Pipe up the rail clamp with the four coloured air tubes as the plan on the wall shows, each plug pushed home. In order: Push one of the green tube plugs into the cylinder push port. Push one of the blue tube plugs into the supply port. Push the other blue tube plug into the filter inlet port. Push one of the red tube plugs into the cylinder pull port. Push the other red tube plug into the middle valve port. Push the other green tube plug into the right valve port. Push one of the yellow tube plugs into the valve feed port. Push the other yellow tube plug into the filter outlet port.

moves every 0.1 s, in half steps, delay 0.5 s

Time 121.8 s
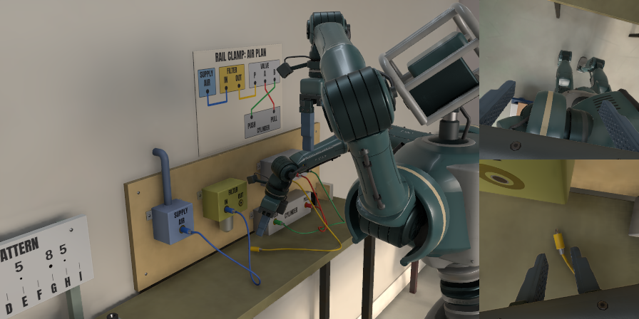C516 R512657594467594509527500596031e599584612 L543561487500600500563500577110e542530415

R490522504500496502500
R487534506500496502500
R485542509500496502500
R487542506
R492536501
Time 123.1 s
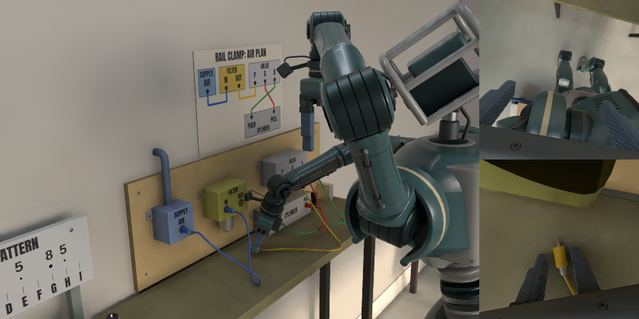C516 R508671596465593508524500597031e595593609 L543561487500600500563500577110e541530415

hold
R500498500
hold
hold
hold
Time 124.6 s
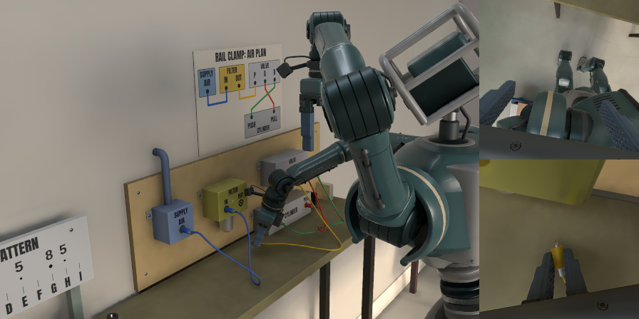C516 R509661594465593509527500596014e597587611 L543560487500600500563500577110e541529415

R495452485500524500500
R496468488498518500500
R497484494
R500494500500502500500
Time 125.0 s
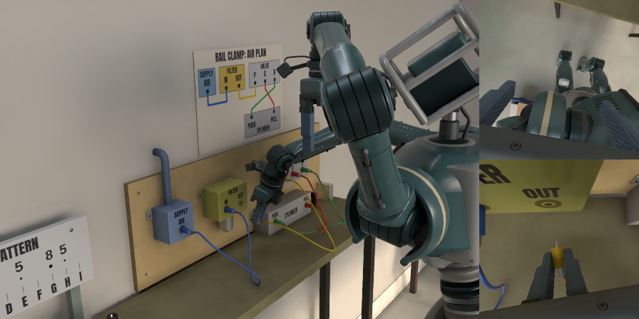C516 R509641588469593519552500585014e594574607 L543561487500600500563500577110e541529415

hold
hold
R497502507
R494502513
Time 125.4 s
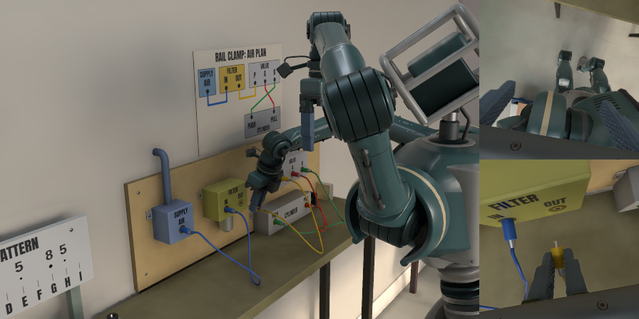C516 R508633585472593522563501577014e591570604 L543561487500600500563500577110e541530415

R491502522500500498500
R486502527
R484500525
R483500521
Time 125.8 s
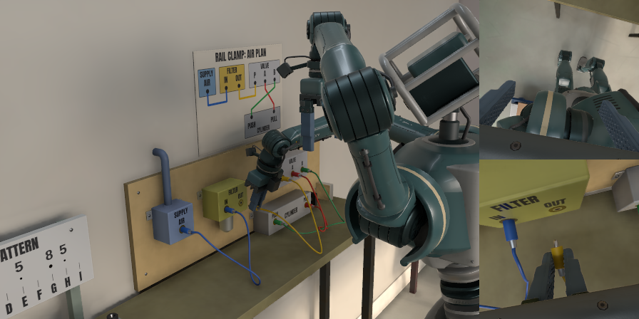C516 R508633586472593523563500577014e592570604 L543561487500600500563500577110e541530415

R484500515
R487500510
R493500505
hold
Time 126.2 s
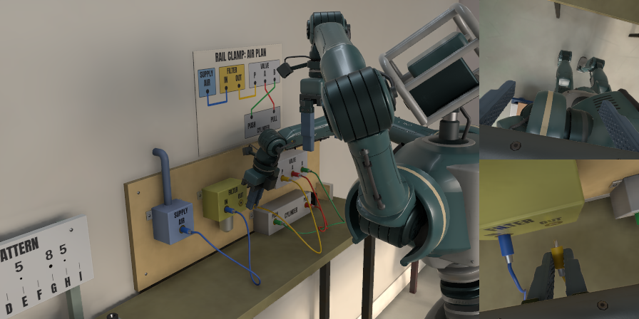C516 R505633591473594522563500577014e591571604 L543561487500600500563500577110e541530415

hold
R498500502
R495500505502500502500
R491500510
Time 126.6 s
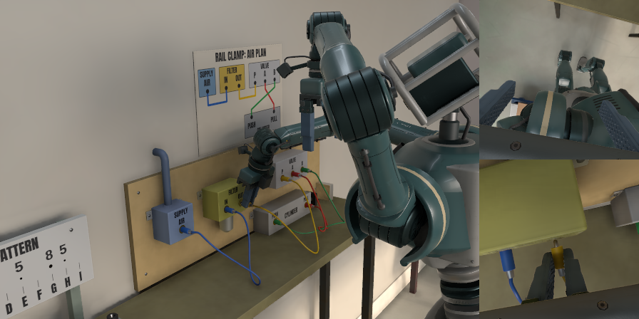C516 R503633594473594522563500577014e589572603 L543561487500600500563500577110e541530415

R486500512
R483500517503500504500
R479500520
R479500520
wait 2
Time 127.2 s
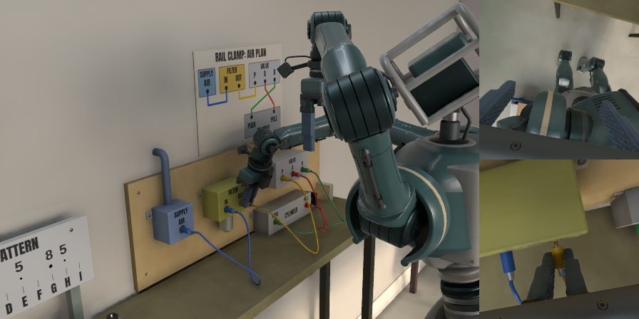C516 R502633594473594523563499578014e588573602 L543560487500600500563500577110e542530415

hold
R479500520505500507500
R475500522
R475500522
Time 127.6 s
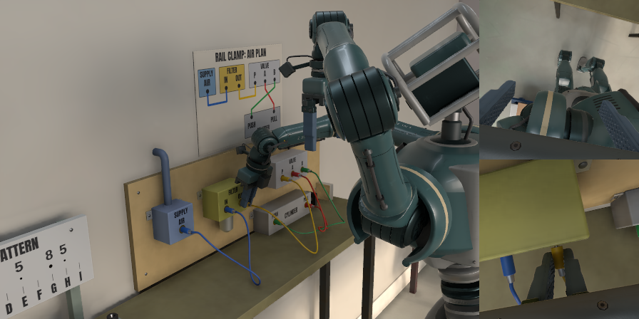C516 R502633594474594522563499578014e588573601 L543560486500600500563500577110e542530415

hold
hold
R479500520
hold
R486500512503502506500
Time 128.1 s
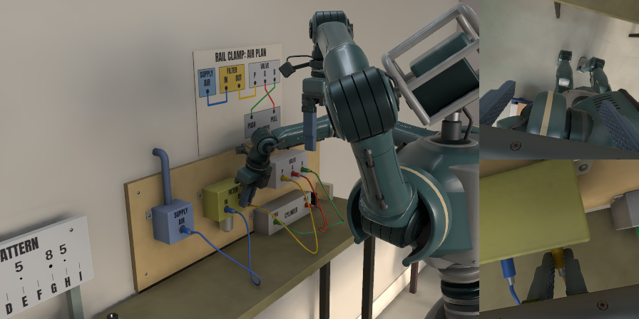C516 R501633595474594523563499578014e587573601 L544560486500600500563500577110e542530415

R493500507501502504500
R498500502
R502500498500500502500
R502500498
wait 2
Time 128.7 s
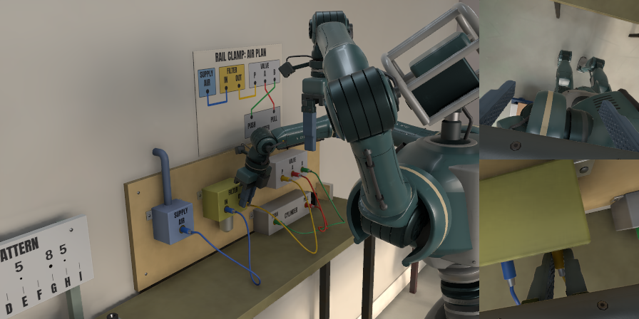C516 R501633595474594523563499577014e588573601 L543560487500600500563500577110e541530415

R502500498500500500517
R500500500
hold
hold
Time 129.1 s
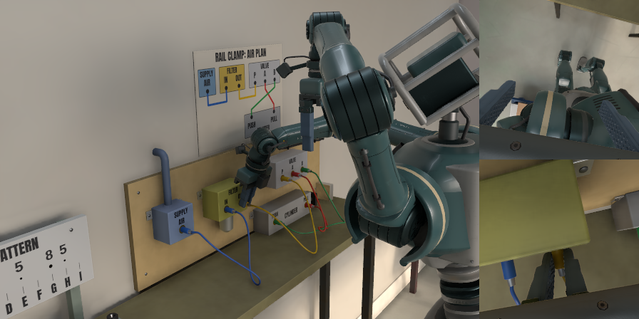C516 R501633595473593523563499578014e588573602 L542561487500600500563500577110e541530415

hold
hold
hold
R509480492
R519460483
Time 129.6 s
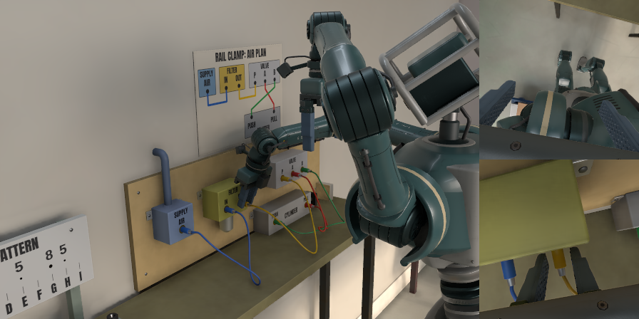C516 R501633595473593523563499578031e588573602 L543561487500600500563500577110e542530415

R534446472
R548442462
R557444452
R559450450
R552460457e529462505
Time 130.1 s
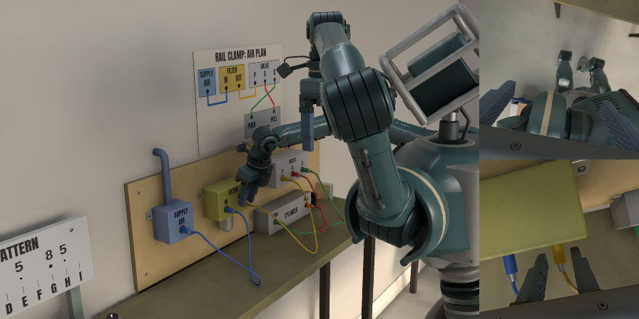C516 R503629593473593523563499578031e590570602 L543561487500600500563500577110e541530415

R543470465
R532478472
R523486482
R511492492
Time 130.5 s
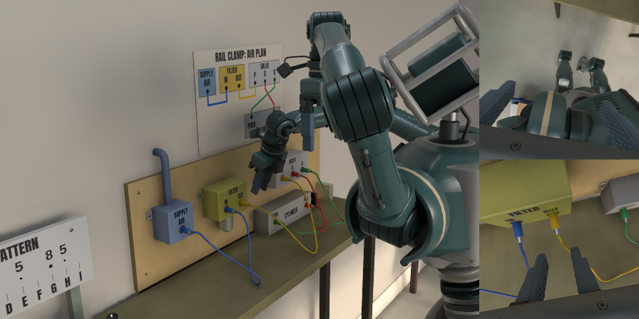C516 R515617584472593523563500578031e597562605 L543561487500600500563500577110e541530415

hold
hold
hold
hold
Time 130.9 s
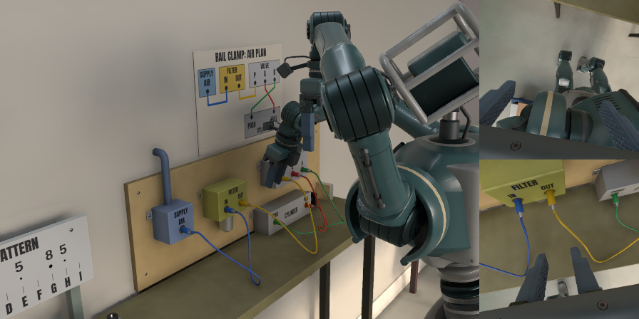C516 R522612578473593523563499577031e601557605 L543561487500600500563500577110e541529415

hold
R500500500
hold
hold
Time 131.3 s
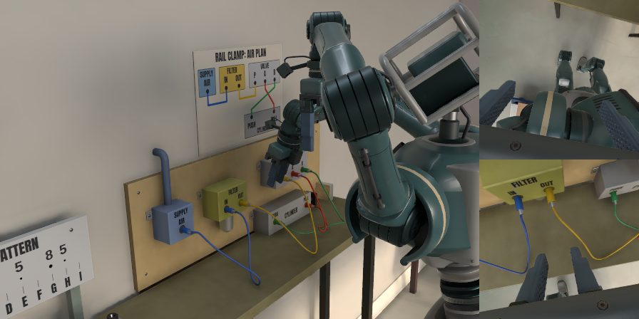C516 R523611577473594523563499577031e601557605 L543561487500600500563500577110e541529415

hold
hold
hold
hold
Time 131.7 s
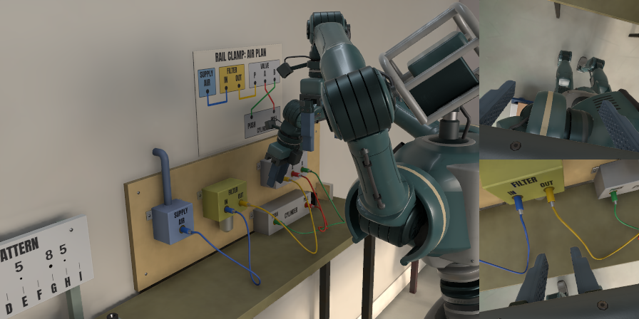C516 R523611577473594523563499577031e601557605 L543561487500600500563500577110e541529415

done
